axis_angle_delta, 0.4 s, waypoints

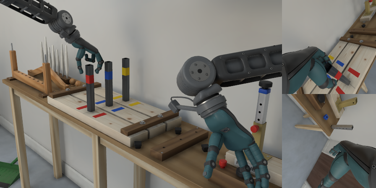R -235 -246 197, -76 -11 -64, 45 -79 -41, 96, tips 15 -12 123, 21 106 124, 4 106 125, -13 107 122. L 377 331 216, -2 1 -100, -56 83 2, 48, tips 16 -15 124, 24 -78 126, 6 -79 124, -10 -41 61. Base. Camera -816 -216 565, 91 25 -33, 27 -96 1

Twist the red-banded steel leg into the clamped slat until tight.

right position: 0.0 0.0 0.0; thumb: 0.0 0.0 0.0; index: 0.0 0.0 0.0
left position: -0.3 0.1 0.0; rotation: 0.00 -0.02 1.00 25.9; gripper: 4.3; thumb: -0.1 -0.2 0.0; index: 0.0 0.1 -0.1; middle: 0.0 0.3 0.1; ring: 0.0 0.2 0.5
base: 0.0 0.0 0.0
